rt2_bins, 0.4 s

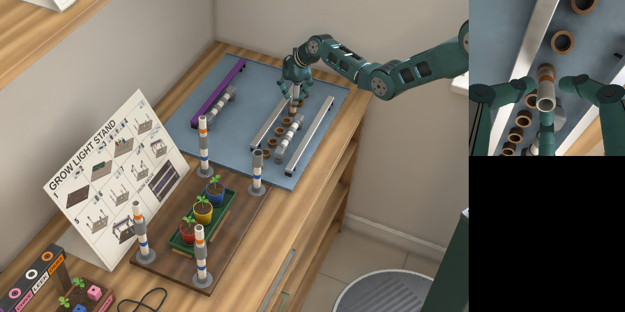R 630 61 79, 0 0 -100, -91 -41 0, 32, tips 0 -24 153, 21 12 153, -21 12 152. Base. Camera -510 1053 1327, 59 -39 -71, -56 -83 0

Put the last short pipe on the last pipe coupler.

0 128 128 127 128 128 128 217 128 133 128 124 126 128 130 126 129 128 128 128
